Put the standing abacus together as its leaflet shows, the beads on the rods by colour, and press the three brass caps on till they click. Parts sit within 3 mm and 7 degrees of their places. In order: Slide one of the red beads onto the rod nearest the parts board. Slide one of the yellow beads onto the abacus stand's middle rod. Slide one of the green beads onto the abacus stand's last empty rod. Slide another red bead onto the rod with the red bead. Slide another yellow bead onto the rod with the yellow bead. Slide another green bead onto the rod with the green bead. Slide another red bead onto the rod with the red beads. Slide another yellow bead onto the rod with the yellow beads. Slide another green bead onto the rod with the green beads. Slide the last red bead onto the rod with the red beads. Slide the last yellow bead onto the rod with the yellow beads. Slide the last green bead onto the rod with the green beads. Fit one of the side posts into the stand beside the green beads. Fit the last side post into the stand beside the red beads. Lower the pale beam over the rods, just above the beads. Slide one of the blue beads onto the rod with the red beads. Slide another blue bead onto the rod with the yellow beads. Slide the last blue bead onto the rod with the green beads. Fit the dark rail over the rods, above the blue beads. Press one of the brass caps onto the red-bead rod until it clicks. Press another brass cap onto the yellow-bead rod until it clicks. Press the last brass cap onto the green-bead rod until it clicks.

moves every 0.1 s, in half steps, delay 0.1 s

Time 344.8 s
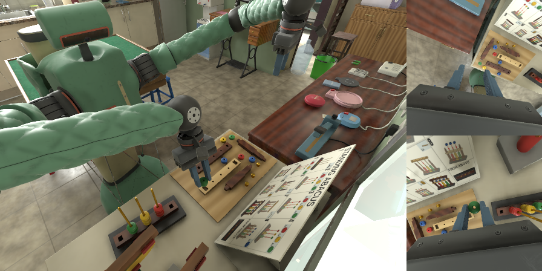C545 R502621326522592469419500441026e385548274 L571579413500600500442500419044e547564530

R377458453e372522474
R374464453e368534476
R372470452e364544478
R371478451e363556483
R381492454e375564486
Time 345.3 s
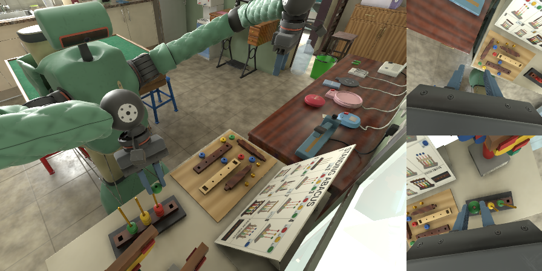C545 R468610313522593469419500441026e342557267 L571579413500600500442500419044e547565530

R400508462e399564491
R431518474e431550493
R465524488
R491520499
hold
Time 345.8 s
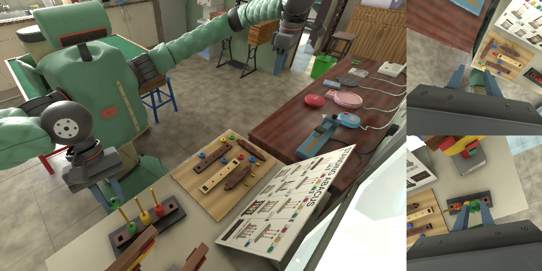C545 R450613306522593469419500441026e325567266 L571579413500600500442500419044e547565530

hold
hold
hold
hold
hold
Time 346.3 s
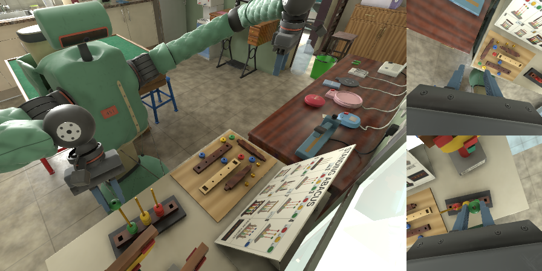C545 R449615306522593469419500442026e325568266 L571579413500600500442500419044e547565530

R500498503
hold
hold
hold
R499508502
R499520502
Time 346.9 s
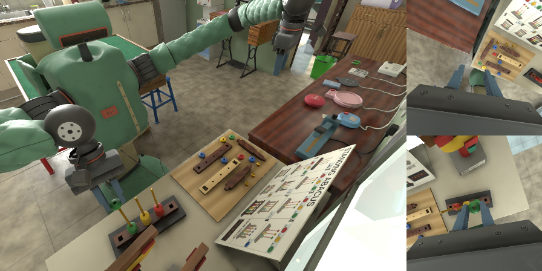C545 R450615306522593469419500442026e326568266 L571579413500600500442500419044e547565530

R499526502
R499526502
R499538502
R499554502e510514492
R499572502e514520490
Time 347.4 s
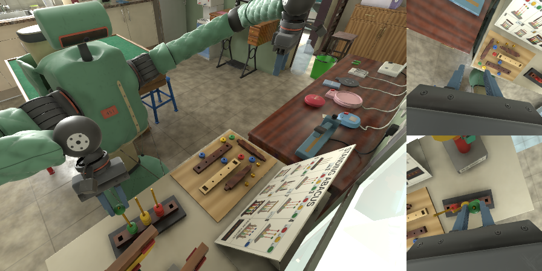C545 R450624306522593469419499442026e326571265 L571579413500600500442500419044e547565530

R499584502e516526487
R497588500e518532485
R497576500e518528488
R499560502e517522490
R499538502e515512493
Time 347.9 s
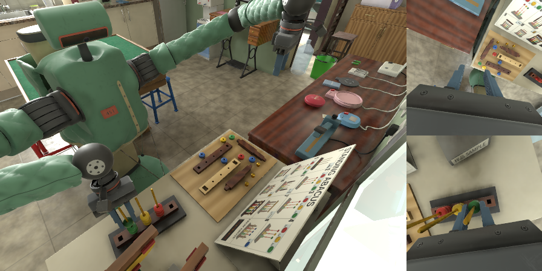C545 R450646306522593469419500442026e329578262 L571579413500600500442500419044e547565530

R499516502e511506495
Re507498497
hold
R499498502
R499498502500500500511
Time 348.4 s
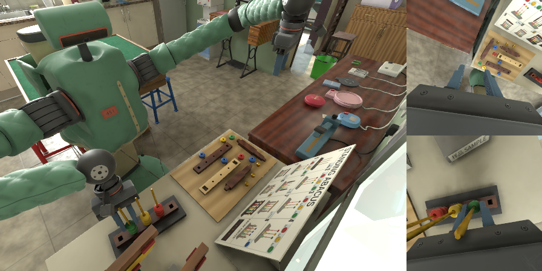C545 R450648306522593469419500442026e330578262 L571579413500600500442500419044e547565530

hold
hold
hold
R499492502
R499470502
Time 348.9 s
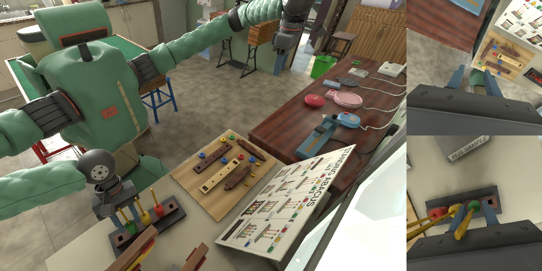C545 R450648306522593469419500442037e330578262 L571579413500600500442500419044e547565530

R499444502
R499406502e491468509
R499382502e491456513
R499376502e495456514
R503388507e506460512
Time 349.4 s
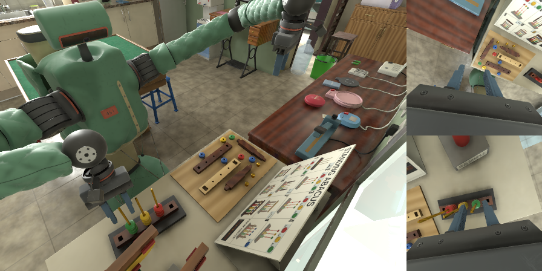C545 R450628306522593469419500442037e327573264 L571579413500600500442500419044e547565530

R526420523500498500500e540452509
R553454542500494500500e577442505
R583480566500484500500e610436506
R601494583500474500500e631440508
R610504591500464500500e641452511
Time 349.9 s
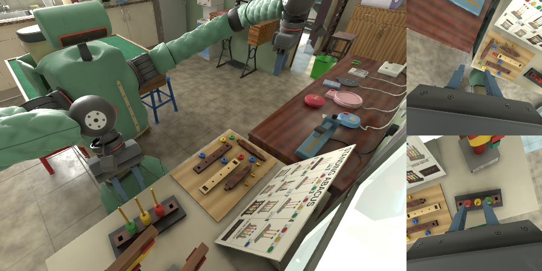C545 R462614316524593471423500436037e338560266 L571579412500600500442500419044e547564530

R611508592500458500500e639460514
R608514590501456498500e635476516
R610516591501452498500e635488516
R607520587501450498500e629502517
R606524586501448498500e628512519
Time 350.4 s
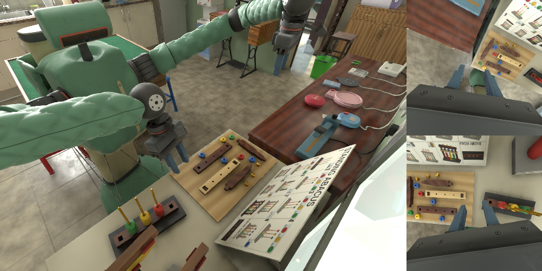C545 R491617339532593482453499412037e372549271 L571579413500600500442500419044e547564530

R603528587501450498500e627522521
R605532588500448497500e628528523
R601536585500450497500e624536528
R601540585501452498500e621544529
R601546583501456498500e622550534
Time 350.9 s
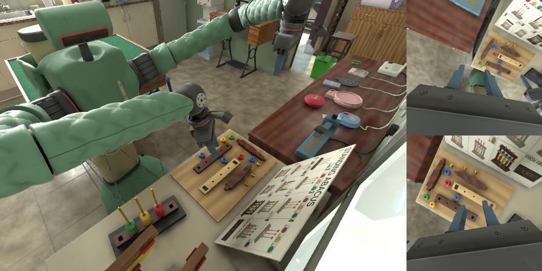C545 R518626362537593497495499400037e404552278 L571579413500600500442500419044e547564530

R598554580501460498500e619554539
R593564577501464498500e617562543
R584572571501472498500e607564543
R564578552500482497500e587560536
R540576533e563556525
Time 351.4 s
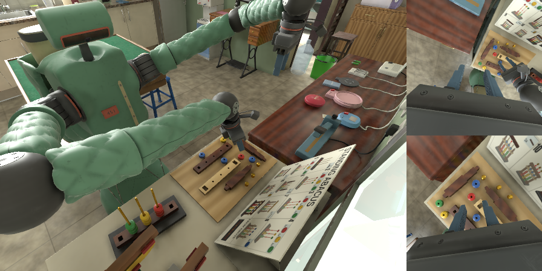C545 R542642382535593509525500403037e432564289 L571579413500600500442500419044e547564530

R520562514e540544513
R505542503501500498500
R498518499
hold
hold
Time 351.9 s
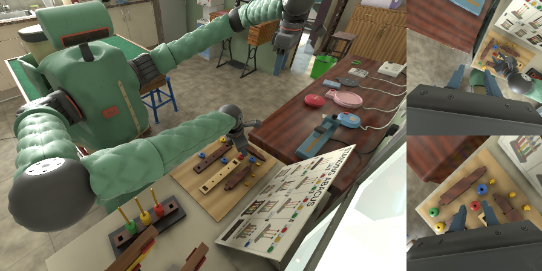C545 R546654385536593510527500404037e441571292 L571579413500600500442500419044e547564530

hold
hold
R497498498
hold
R497496498
R497496498
